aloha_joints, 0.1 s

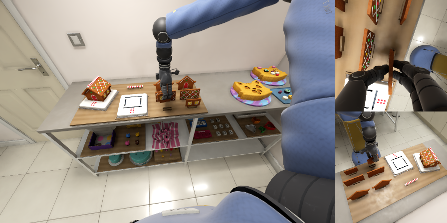R joints 121 32 -125 108 -66 22 -20, 729 -170 128, -5 1 -100, -100 -6 5, 3, tips 0 -15 176, 15 10 178, -15 11 178. Torso joints 656. Base. Camera 134 -27 613, 68 -18 -71, -26 -97 0
[2.114, 0.550, -2.179, 1.893, -1.145, 0.386, -0.358, 0.02, 0.000, -0.015, 0.176, 0.015, 0.010, 0.178, -0.015, 0.011, 0.178, 0.656, 0.000, 0.000, 0.000]

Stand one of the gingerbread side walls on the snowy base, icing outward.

[2.131, 0.515, -2.178, 1.863, -1.148, 0.421, -0.522, 0.00, 0.000, -0.004, 0.172, 0.015, 0.002, 0.175, -0.015, 0.002, 0.174, 0.656, 0.000, 0.000, -0.001]
